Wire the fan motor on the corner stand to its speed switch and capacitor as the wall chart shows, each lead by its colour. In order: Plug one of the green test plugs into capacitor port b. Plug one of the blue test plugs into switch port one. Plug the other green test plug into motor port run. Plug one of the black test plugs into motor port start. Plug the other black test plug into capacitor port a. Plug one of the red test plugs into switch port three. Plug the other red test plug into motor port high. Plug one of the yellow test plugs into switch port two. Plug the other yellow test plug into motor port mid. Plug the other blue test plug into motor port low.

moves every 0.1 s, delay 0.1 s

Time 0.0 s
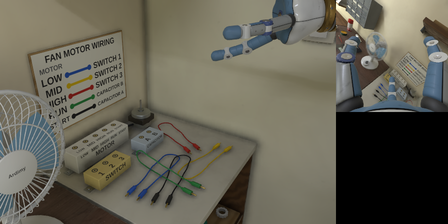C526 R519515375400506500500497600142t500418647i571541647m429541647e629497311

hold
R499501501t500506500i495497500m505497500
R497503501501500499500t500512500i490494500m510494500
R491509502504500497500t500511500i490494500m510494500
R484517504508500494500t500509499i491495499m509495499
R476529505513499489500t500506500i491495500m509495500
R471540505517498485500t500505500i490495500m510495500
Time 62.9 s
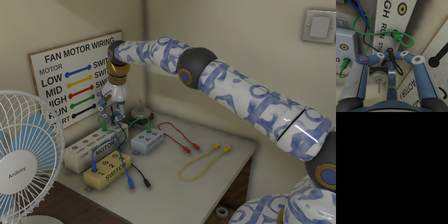C526 R449617488482597516435476572016t500483646i513508646m486508646e514549417

Rt500505500m504497500
Rt500505500m504497500
Rt500499500m505497500
Rt500504498i494497498m506497497
Rt500512494i486492493m514492491
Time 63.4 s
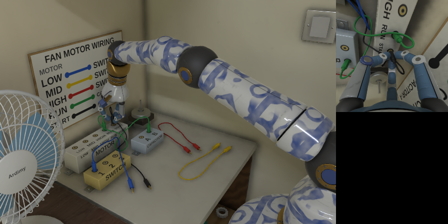C526 R449618487482597516435476572011t500487647i514508647m490506648e514548417

Rt500514493i483490491m516491489
Ri484491491
Rm515491490
Rt500508496i489494494m510494493
Rt500500499i497498498m501499498
Rt500495500i502501500m494503500
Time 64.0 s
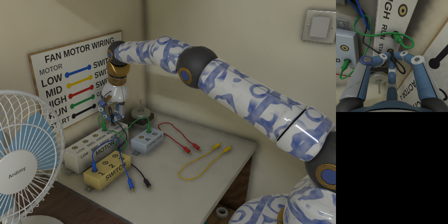C526 R449618487482597516435476572008t500488646i512507646m491505647e514549417

Rt500494500i503502500m494504500
Rt500495500m494504500
R500500500t500498500m497502500
R499500499
R498500499
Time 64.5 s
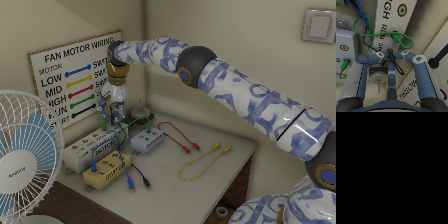C526 R449618487482597516435476572020t500482646i515509646m485509646e514549417

hold
R499500500
hold
hold
Rt500502500i498499500m502499500
Rt500504500i496498500m504498500
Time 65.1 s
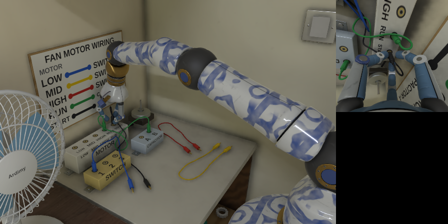C526 R448618487482597516435476572020t500482646i515509646m485509646e514549417

Rt500504500
Rt500504500i496498500m504498500
Rt500499500i496498500m504498500
Ri496497500m504497500
Rt500501499i499499499m501499499
Rt500509497i492495495m509495495
